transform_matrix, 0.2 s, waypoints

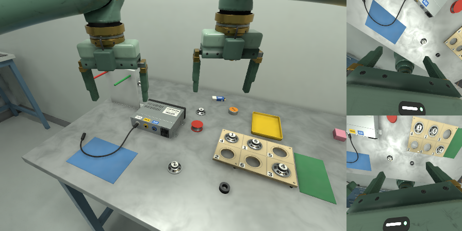R 563 -75 276, 0 0 -100, 5 -100 0, 110. L 530 165 260, 0 0 -100, 6 -100 0, 110. Base. Camera 186 8 462, 80 7 -59, 8 -100 0
right matrix: 0.999 0.055 -0.001 0.563 0.055 -0.999 0.000 -0.075 -0.001 0.000 -1.000 0.276; gripper: 0.110
left matrix: 0.998 0.057 -0.001 0.530 0.057 -0.998 -0.001 0.165 -0.001 0.001 -1.000 0.260; gripper: 0.110
base: 0.000 0.000 0.000

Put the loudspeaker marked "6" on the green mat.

right matrix: 0.999 0.055 0.000 0.563 0.055 -0.999 0.000 -0.075 0.000 0.000 -1.000 0.276
left matrix: 0.998 0.057 -0.001 0.530 0.057 -0.998 0.000 0.164 -0.001 0.000 -1.000 0.260
base: 0.011 0.021 0.001
